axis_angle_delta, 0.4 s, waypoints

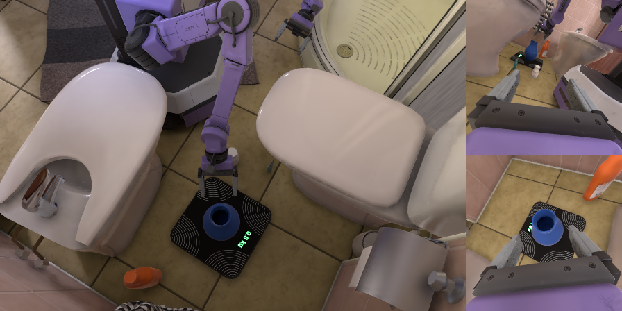R 344 -533 287, 18 -62 -76, -96 -28 0, 94. L 457 110 271, -27 -96 -7, -95 25 20, 94. Camera 464 -800 1361, -9 35 -93, 97 24 0

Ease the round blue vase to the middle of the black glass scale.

right position: -0.3 0.8 0.9; rotation: 0.57 0.80 -0.17 0.3
left position: 0.0 0.0 0.0; rotation: 0.92 -0.23 0.31 0.1
